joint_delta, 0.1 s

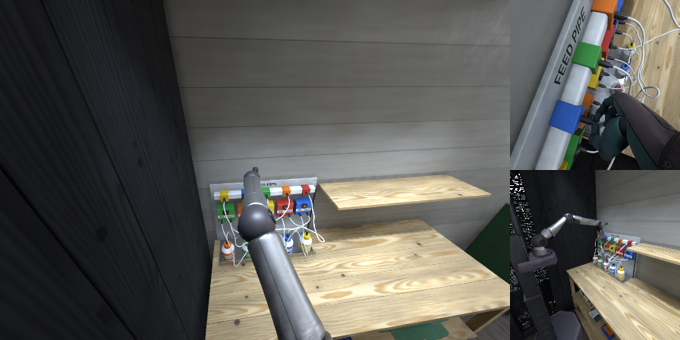R joints -17 63 -32 44 31 58 103, 804 98 398, 47 57 -67, -2 -76 -66, 0, tips 16 39 106, 19 55 109, 7 45 63, -10 43 56, -22 42 51. Torso joints 917. Base. Camera 26 143 1011, 88 -12 -47, -13 -99 0

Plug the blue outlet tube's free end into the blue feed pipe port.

R512516500461501509505500t505525480i507473478m500500500r500500500l500500500 B500500500
